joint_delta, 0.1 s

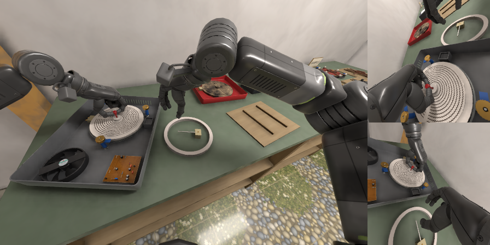R joints 120 36 -77 106 82 -77 41, 547 -57 132, 0 0 -100, 84 54 0, 42, tips 15 18 124, 24 75 125, 6 75 125, -10 40 66, -22 39 59. L joints 110 43 -80 86 99 -66 -15, 628 149 63, 3 1 -100, -54 84 0, 0, tips 17 -36 106, 18 -57 107, 7 -45 63, -11 -43 56, -22 -42 51. Torso joints 103. Base. Head -12 28. Camera 237 -18 386, 69 -18 -70, -19 -98 6

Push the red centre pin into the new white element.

R500499500499500500499499t500500500i500500500m500500500r500500500l500500500 L490501497503495508499499t502487494i503513493m500500500r500500500l500500499 B500500500
